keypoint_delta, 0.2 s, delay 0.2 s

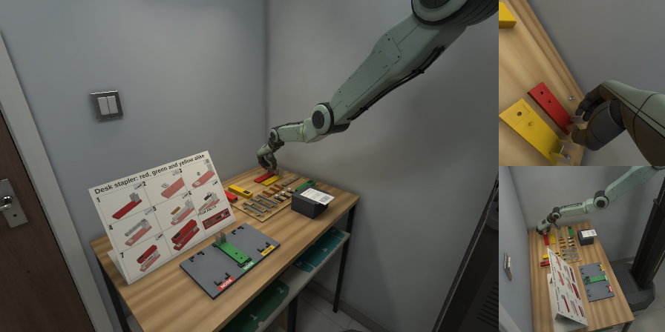R 99 544 1210, 31 91 28, -73 4 68, 28, tips 19 33 148, 31 79 150, 8 80 150, -13 48 80. Base. Camera 1383, -1 41 91, 100 2 0

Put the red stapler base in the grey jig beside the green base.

R500506500497501503504501497t500500500i500500500m500500500r500500500 B500500500
